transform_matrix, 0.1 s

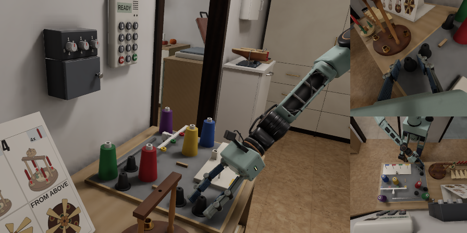R 398 238 41, 12 77 -63, 99 -15 0, 56. Base. Camera 4 717 499, 69 -63 -35, -65 -76 8
matrix: 0.091 0.989 0.118 0.398 0.625 -0.150 0.766 0.238 0.775 0.004 -0.632 0.041; gripper: 0.056
base: 0.000 0.000 0.000

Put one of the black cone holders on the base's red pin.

matrix: 0.092 0.989 0.119 0.398 0.625 -0.150 0.766 0.238 0.775 0.004 -0.632 0.041; gripper: 0.018
